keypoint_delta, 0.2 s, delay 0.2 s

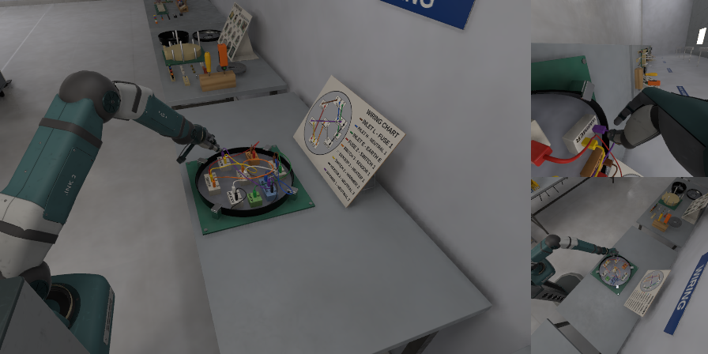R -175 666 956, 61 75 27, -40 -1 91, 4, tips 16 34 124, 16 61 125, 6 44 73. Base. Camera 766, 0 65 76, 100 0 0

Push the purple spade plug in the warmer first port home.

R511515505504499494501499502t500497500i500502500m500500501 B500500500
